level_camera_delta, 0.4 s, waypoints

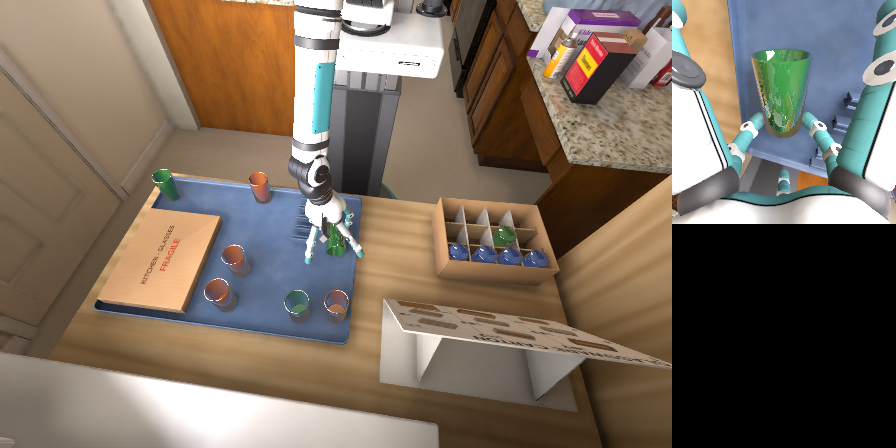R 8 715 467, 22 97 1, -60 13 79, 158, tips 0 -118 127, 111 -36 129, 18 24 152, -69 95 129, -31 -10 152. Base. Camera 1552, 1 83 56, 100 -2 0

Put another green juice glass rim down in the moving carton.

R501488495499501506500t500500500i500500500m496497500r500500499l504504500 B500500500
